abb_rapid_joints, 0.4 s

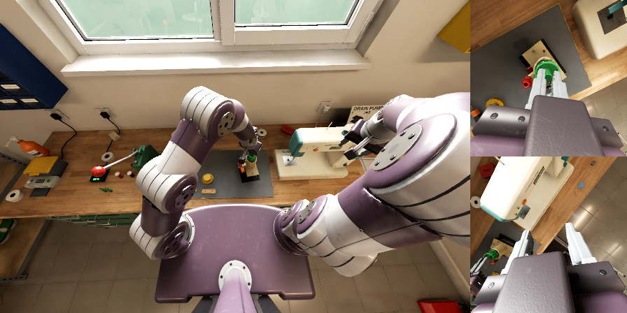R joints 42 -13 14 121 0 38 0, 305 -410 447, 27 -24 -93, -68 -74 -1, 56. L joints -37 35 14 102 1 10 -1, 435 -99 233, 26 -20 -94, -60 -80 1, 13. Torso joints 890. Base. Camera 9 -3 890, 52 -1 -86, -2 -100 0
T_ROB_R: MoveAbsJ [42.1,-13.4,13.6,120.8,0.3,37.8,0.5], vmax, fine, tool0;
T_ROB_R: g_MoveTo 55.6;
T_ROB_L: MoveAbsJ [-37.3,35.0,13.7,101.6,1.4,10.4,-1.0], vmax, fine, tool0;
T_ROB_L: g_MoveTo 12.6;
Set_torso [890.1];
Set_base [0.0,0.0,0.0];

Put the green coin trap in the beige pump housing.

T_ROB_L: MoveAbsJ [-37.3,39.1,15.6,99.9,2.4,6.0,-1.9], vmax, fine, tool0;
T_ROB_L: g_MoveTo 0.0;
